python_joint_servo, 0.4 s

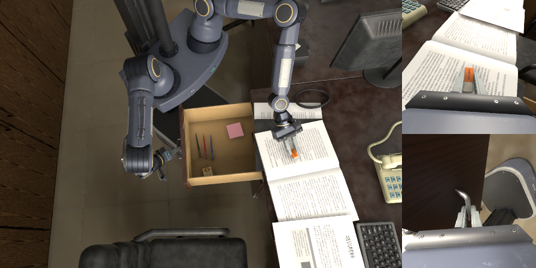R joints 46 77 -26 96 55 59 -80, 225 -290 80, 6 80 -60, -49 -50 -72, 10. L joints 2 71 22 83 42 -23 100, 663 -14 268, 68 -31 -67, -41 -91 0, 21. Torso joints 537. Camera 675 -462 1438, -28 21 -94, 76 65 -8
right.servo_j([0.810, 1.340, -0.459, 1.670, 0.966, 1.026, -1.390])
right.gripper.move(0.010)
left.servo_j([0.030, 1.237, 0.380, 1.455, 0.730, -0.404, 1.737])
left.gripper.move(0.021)
torso.move(0.537)

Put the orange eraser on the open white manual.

right.servo_j([0.811, 1.339, -0.460, 1.665, 0.974, 1.018, -1.386])
right.gripper.move(0.000)
left.servo_j([0.034, 1.246, 0.383, 1.452, 0.721, -0.408, 1.739])
left.gripper.move(0.000)
